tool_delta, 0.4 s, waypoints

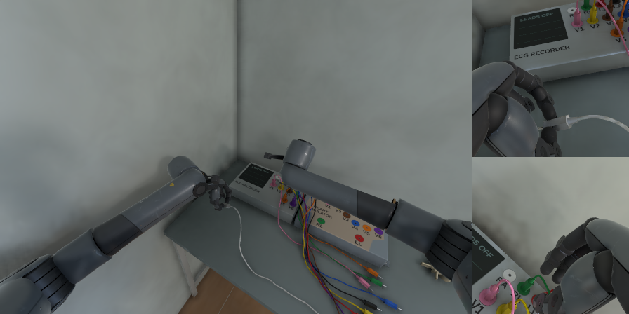R 200 497 576, 1 98 18, 33 -17 93, 23, tips 17 27 124, 25 66 125, 6 66 124, -13 40 66. L -40 555 443, 30 90 -32, -33 -22 -92, 0, tips 16 -34 108, 25 -57 109, 6 -45 63, -14 -43 57. Base. Camera 667, 0 61 80, 100 0 0

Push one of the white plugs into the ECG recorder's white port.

R506447463491532501499t500500500i500500500m500500500r500500500 L563473495486524503499t502491496i499509495m500500500r500500501 B500500500
